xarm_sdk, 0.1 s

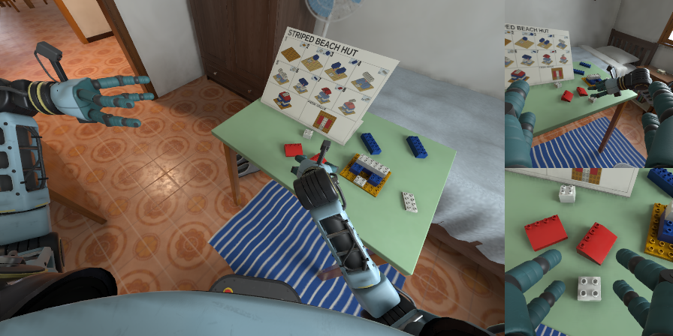R 481 -137 795, 74 -20 -64, -27 -96 0, 52, tips 19 -34 131, 19 34 131, -19 34 131, -19 -34 131. L 431 281 1030, 29 -95 -13, -93 -31 21, 112, tips 19 66 131, 19 -66 131, -19 -66 131, -19 66 131. Base. Camera 124 10 1260, 58 7 -81, 12 -99 0
right.set_servo_cartesian([481.0, -137.0, 794.5, -179.8, -50.2, -15.6])
right.set_gripper_position(397)
right.move_thumb(18.6, -34.2, 130.8)
right.move_index(18.6, 34.2, 131.0)
right.move_middle(-18.6, 33.7, 131.1)
right.move_ring(-18.6, -33.8, 131.0)
left.set_servo_cartesian([431.2, 281.3, 1029.7, 121.5, -75.8, -14.0])
left.set_gripper_position(850)
left.move_thumb(18.6, 66.1, 131.0)
left.move_index(18.6, -66.1, 131.0)
left.move_middle(-18.6, -66.1, 131.0)
left.move_ring(-18.6, 66.2, 131.0)
base.move(0.0, 0.0, 0.0)

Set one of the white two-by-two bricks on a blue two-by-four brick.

right.set_servo_cartesian([483.6, -138.6, 788.1, -179.9, -50.1, -16.1])
right.set_gripper_position(399)
right.move_thumb(18.6, -34.2, 130.9)
right.move_index(18.6, 33.6, 130.5)
right.move_middle(-18.6, 34.0, 130.6)
right.move_ring(-18.6, -34.4, 130.7)
left.set_servo_cartesian([431.2, 281.3, 1029.6, 121.7, -75.8, -14.2])
base.move(-0.1, 0.0, 0.0)
